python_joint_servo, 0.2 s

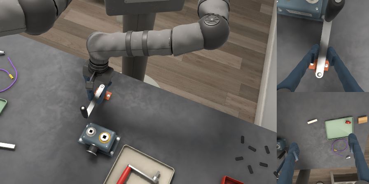R joints 108 10 77 66 -53 -134 -4, 461 -645 1181, 0 0 -100, -45 -90 0, 124. L joints 93 -15 -106 93 -128 82 -123, 378 -237 891, 23 -16 -96, -53 -85 1, 19. Camera 804 -207 1722, -45 15 -88, 17 98 7
right.servo_j([1.888, 0.179, 1.345, 1.147, -0.933, -2.336, -0.067])
right.gripper.move(0.124)
left.servo_j([1.621, -0.265, -1.846, 1.620, -2.236, 1.432, -2.141])
left.gripper.move(0.019)

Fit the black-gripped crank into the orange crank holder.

left.servo_j([1.619, -0.264, -1.851, 1.625, -2.248, 1.428, -2.129])
left.gripper.move(0.050)
